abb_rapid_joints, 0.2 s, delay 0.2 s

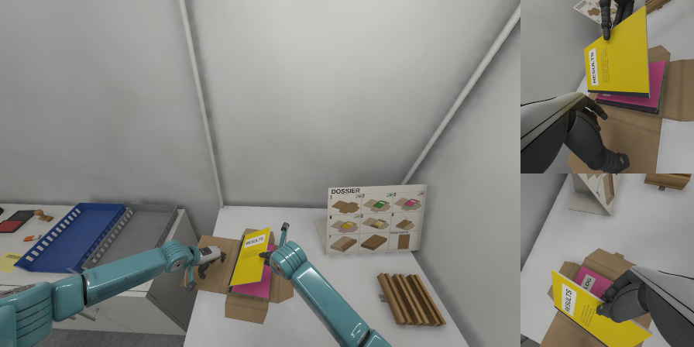R joints 10 4 -39 93 4 -76 154, 415 -8 999, 49 67 -56, -7 -61 -79, 0, tips 16 41 124, 21 54 125, 5 54 125. L joints 35 38 -76 79 47 -29 4, 413 182 915, -5 5 -100, -73 68 7, 47, tips 16 -4 123, 15 -89 124, 6 -43 74. Torso joints 570. Base. Camera 100 1 1638, 77 1 -64, 1 -100 0
T_ROB_R: MoveAbsJ [10.5,4.1,-39.5,93.0,3.9,-76.3,154.1], vmax, fine, tool0;
T_ROB_R: g_MoveTo 0.0;
T_ROB_R: Set_thumb [16.3,41.0,124.5];
T_ROB_R: Set_index [20.8,54.2,124.9];
T_ROB_R: Set_middle [5.4,53.5,125.1];
T_ROB_L: MoveAbsJ [35.2,38.3,-75.9,78.6,47.2,-28.6,4.5], vmax, fine, tool0;
T_ROB_L: g_MoveTo 47.3;
T_ROB_L: Set_thumb [15.6,-3.9,123.4];
T_ROB_L: Set_index [15.2,-89.0,123.7];
T_ROB_L: Set_middle [5.8,-43.4,74.4];
Set_torso [569.9];
Set_base [0.0,0.0,0.0];

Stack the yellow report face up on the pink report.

T_ROB_R: MoveAbsJ [10.7,2.7,-39.4,88.9,4.1,-72.6,154.1], vmax, fine, tool0;
T_ROB_R: Set_thumb [19.5,78.3,103.4];
T_ROB_R: Set_index [19.1,30.7,112.4];
T_ROB_R: Set_middle [4.9,38.6,116.8];
T_ROB_L: g_MoveTo 47.8;
T_ROB_L: Set_thumb [15.5,-3.7,123.4];
T_ROB_L: Set_index [15.2,-89.5,123.9];
T_ROB_L: Set_middle [6.3,-43.3,74.6];
Set_base [-0.1,0.0,0.0];
